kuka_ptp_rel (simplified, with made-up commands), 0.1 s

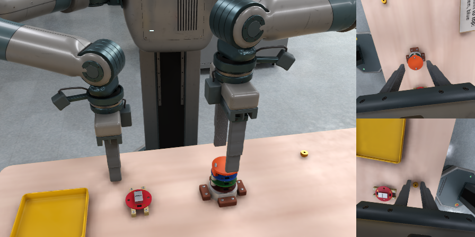R joints 93 36 -99 109 -90 82 -24, 572 -163 15, 0 0 -100, -100 -10 0, 30. L joints 97 21 -90 88 -84 92 -17, 645 65 108, 0 0 -100, 99 10 0, 69. Torso joints 592. Camera 1161 -70 532, -83 7 -55, 8 100 0

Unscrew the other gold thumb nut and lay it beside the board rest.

R: PTP_REL {A1 0.53, A2 0.03, A3 0.31, A4 0.08, A5 0.59, A6 0.46, A7 -0.02}
L: PTP_REL {A1 -0.81, A2 0.06, A3 -0.40, A4 0.19, A5 -0.75, A6 -0.73, A7 0.08}
